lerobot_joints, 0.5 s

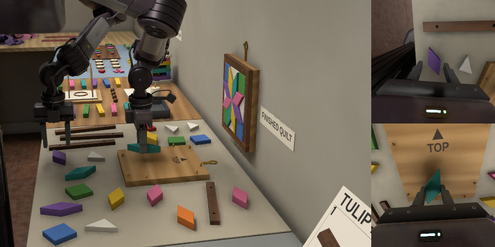R joints 68 6 -115 88 -62 -21 -9, 332 19 61, 0 0 -100, 1 -100 0, 37. L joints 52 27 -131 122 -50 -59 83, 89 113 55, 0 -1 -100, 100 -4 0, 54. Torso joints 892. Base. Camera 151 -1359 600, 21 92 -32, 98 -22 1
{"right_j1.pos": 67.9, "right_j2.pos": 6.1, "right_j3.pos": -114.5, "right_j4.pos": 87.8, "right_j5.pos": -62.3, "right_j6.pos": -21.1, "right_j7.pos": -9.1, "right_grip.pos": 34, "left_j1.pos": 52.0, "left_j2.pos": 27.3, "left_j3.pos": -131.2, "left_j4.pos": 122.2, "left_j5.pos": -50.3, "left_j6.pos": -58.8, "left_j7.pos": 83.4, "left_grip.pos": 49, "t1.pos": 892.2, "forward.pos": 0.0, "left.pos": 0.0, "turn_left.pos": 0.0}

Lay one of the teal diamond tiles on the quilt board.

{"right_j1.pos": 65.7, "right_j2.pos": 5.7, "right_j3.pos": -116.1, "right_j4.pos": 84.3, "right_j5.pos": -59.0, "right_j6.pos": -21.4, "right_j7.pos": -12.1, "right_grip.pos": 29, "left_j1.pos": 52.0, "left_j2.pos": 27.3, "left_j3.pos": -131.2, "left_j4.pos": 122.2, "left_j5.pos": -50.3, "left_j6.pos": -58.8, "left_j7.pos": 83.4, "left_grip.pos": 49, "t1.pos": 892.2, "forward.pos": -0.1, "left.pos": 0.0, "turn_left.pos": 0.0}
